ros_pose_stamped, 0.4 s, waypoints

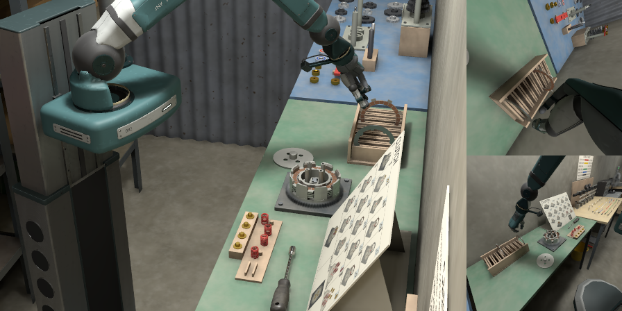R 465 526 179, 55 -13 -83, -16 95 -25, 5, tips 15 32 125, 16 62 126, 6 43 74. Base. Camera 1182 -1097 1041, -50 71 -50, 83 56 -2
pose: {position: {x: 0.4654, y: 0.5259, z: 0.1794}, orientation: {x: -0.116, y: 0.948, z: -0.100, w: 0.278}}
gripper: {position: 0.0055}
thumb: {thumb_x: 0.0148, thumb_y: 0.0322, thumb_z: 0.1247}
index: {index_x: 0.0158, index_y: 0.0620, index_z: 0.1259}
middle: {middle_x: 0.0064, middle_y: 0.0433, middle_z: 0.0744}
base: {forward: 0.0000, left: 0.0000, turn_left: 0.000}

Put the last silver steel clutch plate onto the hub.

pose: {position: {x: 0.4959, y: 0.5402, z: 0.1173}, orientation: {x: -0.085, y: 0.955, z: -0.099, w: 0.267}}
gripper: {position: 0.0059}
thumb: {thumb_x: 0.0148, thumb_y: 0.0329, thumb_z: 0.1241}
index: {index_x: 0.0153, index_y: 0.0615, index_z: 0.1251}
middle: {middle_x: 0.0064, middle_y: 0.0434, middle_z: 0.0739}
